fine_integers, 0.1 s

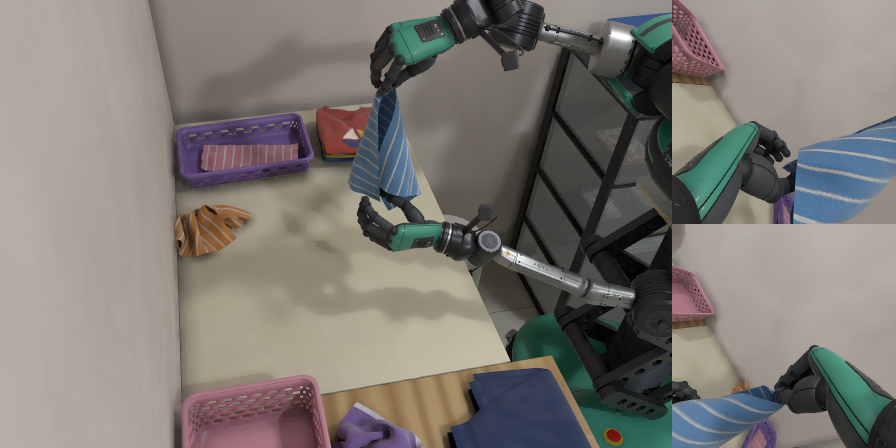R 658 -107 1193, 43 -27 -86, 88 33 33, 0, tips 13 42 124, 20 51 126, 2 49 126, -12 47 121, -28 49 109. L 670 -86 968, 50 -83 25, -86 -51 0, 27, tips 15 -27 124, 21 -68 125, 4 -69 125, -13 -69 122, -27 -71 110. Base. Camera 919 782 1772, -14 -71 -69, -98 20 0
65821,-10686,119344,15625,20897,539,0,1264,4246,12425,1968,5068,12567,219,4887,12615,-1240,4686,12118,-2790,4908,10941,67047,-8593,96839,13517,-7704,17486,2655,1508,-2674,12437,2074,-6782,12517,420,-6875,12496,-1259,-6928,12190,-2728,-7133,10951,0,0,0

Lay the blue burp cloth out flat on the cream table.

65834,-10645,119339,15623,20894,528,0,1768,6554,11409,2009,3656,12004,441,4026,12176,-1238,4669,12109,-2783,4905,10941,66971,-8573,97319,13337,-7640,17577,2033,1508,-3274,12337,2074,-6482,12517,420,-6675,12496,-1259,-6828,12190,-2728,-7033,10951,1,4,1
